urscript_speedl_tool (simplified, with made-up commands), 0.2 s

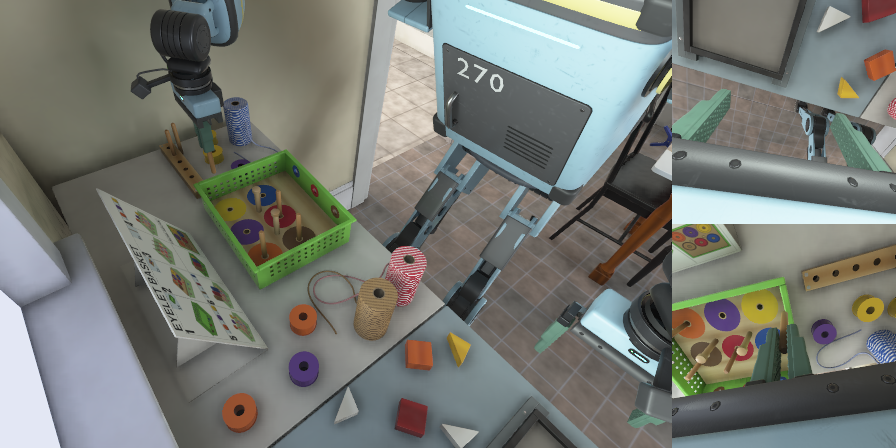R -233 472 624, -1 100 -1, -59 0 80, 9. L 344 460 170, 0 100 0, -68 0 73, 110. Base. Camera 1327, 4 75 67, 100 -6 0

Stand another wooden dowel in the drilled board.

right: speedl(in_tool([-0.005, -0.229, 0.020, 0.00, 0.00, 0.00]), a=5)
right: rq_move(255)
left: speedl(in_tool([0.000, 0.000, 0.000, 0.00, 0.00, 0.00]), a=5)
left: rq_move(0)
set_base([0.000, 0.000, 0.00])
